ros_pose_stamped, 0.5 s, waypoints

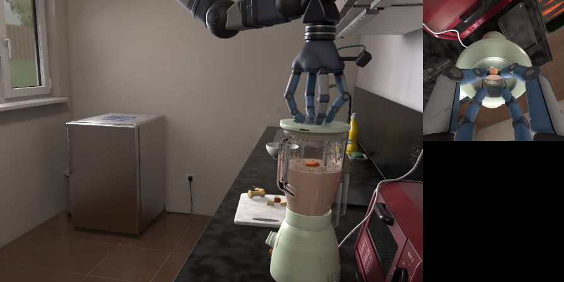R 68 -540 1169, 0 0 -100, -79 61 0, 39, tips 0 -27 146, 29 0 146, 1 27 146, -27 0 146. Base. Camera -566 -1031 1271, 59 78 -20, 80 -60 1
pose: {position: {x: 0.0681, y: -0.5397, z: 1.1692}, orientation: {x: -0.439, y: 0.898, z: -0.001, w: 0.000}}
gripper: {position: 0.0387}
thumb: {thumb_x: 0.0000, thumb_y: -0.0274, thumb_z: 0.1461}
index: {index_x: 0.0286, index_y: -0.0003, index_z: 0.1459}
middle: {middle_x: 0.0005, middle_y: 0.0273, middle_z: 0.1464}
ring: {ring_x: -0.0269, ring_y: 0.0000, ring_z: 0.1460}
base: {forward: 0.0000, left: 0.0000, turn_left: 0.000}

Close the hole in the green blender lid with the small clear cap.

pose: {position: {x: 0.0684, y: -0.5408, z: 1.1602}, orientation: {x: -0.439, y: 0.898, z: -0.001, w: 0.000}}
gripper: {position: 0.0236}
thumb: {thumb_x: 0.0000, thumb_y: -0.0146, thumb_z: 0.1406}
index: {index_x: 0.0094, index_y: -0.0020, index_z: 0.1378}
middle: {middle_x: -0.0005, middle_y: 0.0075, middle_z: 0.1383}
ring: {ring_x: -0.0090, ring_y: 0.0011, ring_z: 0.1379}
